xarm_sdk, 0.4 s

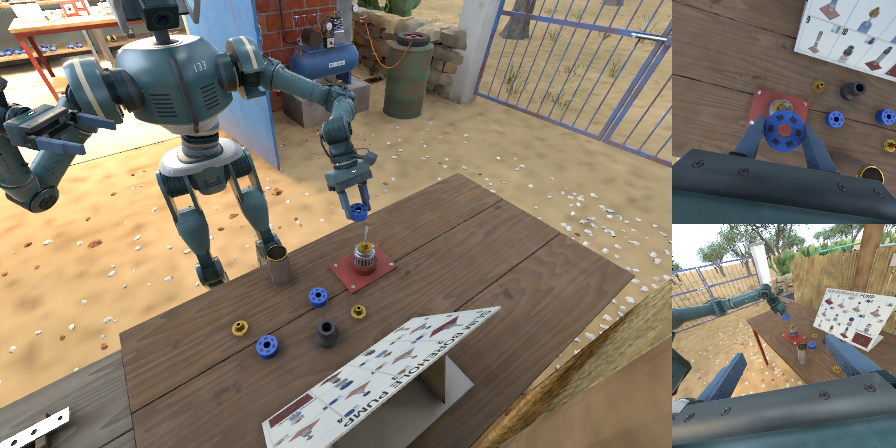R 343 -218 424, 47 84 -25, 88 -48 6, 110. L 618 274 198, 47 3 -88, 8 -100 1, 49. Base. Camera 1112 -87 725, -63 37 -69, 52 86 -1
right.set_servo_cartesian([342.7, -218.2, 423.7, 166.3, -75.2, 74.8])
right.set_gripper_position(850)
left.set_servo_cartesian([618.3, 274.2, 197.9, 179.3, -28.1, 4.7])
left.set_gripper_position(379)
base.move(0.0, 0.0, 0.0)

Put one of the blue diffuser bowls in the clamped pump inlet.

left.set_servo_cartesian([635.3, 275.2, 195.9, 179.3, -28.1, 4.7])
left.set_gripper_position(303)
